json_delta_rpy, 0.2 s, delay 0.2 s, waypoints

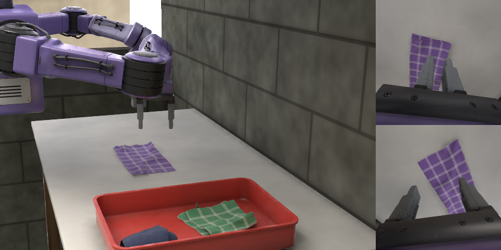R 439 -74 132, -1 0 -100, -96 28 1, 74. L 443 134 146, -1 0 -100, 100 1 -1, 20. Base. Camera 27 -1511 550, 32 91 -27, 94 -33 1

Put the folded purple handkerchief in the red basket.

{"right": {"position": {"x": -10.0, "y": 46.0, "z": -21.7}, "rotation": {"roll": -0.2, "pitch": 0.1, "yaw": -39.7}}, "left": {"position": {"x": -0.3, "y": 53.3, "z": 8.9}, "rotation": {"roll": -0.1, "pitch": 0.2, "yaw": 0.0}}}
